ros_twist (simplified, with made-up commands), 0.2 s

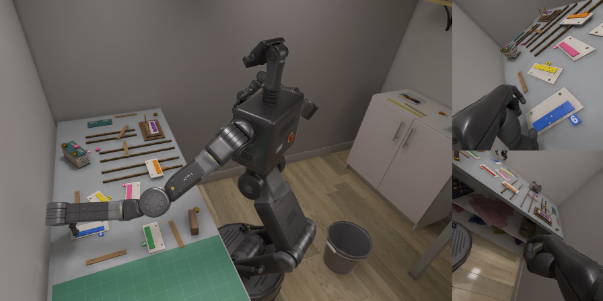R 328 -380 967, 0 0 -100, 65 76 0, 0, tips 33 78 94, 29 110 121, 6 40 64, -10 38 58, -22 38 54. L 409 649 865, 3 -1 -100, -85 52 -3, 36, tips 15 -12 113, 15 -82 113, 6 -44 74, -10 -41 66, -21 -39 59. Base. Camera -430 938 1811, 43 -67 -61, -81 -58 6

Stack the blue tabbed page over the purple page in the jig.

right_twist: {linear: {x: 0.000, y: 0.000, z: 0.000}, angular: {x: 0.00, y: 0.00, z: 0.00}}
right_gripper: {position: 0.000}
right_thumb: {thumb_x: 0.000, thumb_y: 0.000, thumb_z: 0.000}
right_index: {index_x: 0.000, index_y: 0.000, index_z: 0.000}
right_middle: {middle_x: 0.000, middle_y: 0.000, middle_z: 0.000}
right_ring: {ring_x: 0.000, ring_y: 0.000, ring_z: 0.000}
right_little: {little_x: 0.000, little_y: 0.000, little_z: 0.000}
left_twist: {linear: {x: -0.006, y: -0.007, z: 0.000}, angular: {x: 0.00, y: 0.00, z: 0.00}}
left_gripper: {position: 0.037}
left_thumb: {thumb_x: 0.000, thumb_y: 0.007, thumb_z: 0.010}
left_index: {index_x: 0.000, index_y: -0.007, index_z: 0.010}
left_middle: {middle_x: 0.000, middle_y: 0.000, middle_z: 0.000}
left_ring: {ring_x: 0.000, ring_y: 0.000, ring_z: 0.000}
left_little: {little_x: 0.000, little_y: 0.000, little_z: 0.000}
cmd_vel: {linear: {x: 0.000, y: 0.000}, angular: {z: 0.00}}
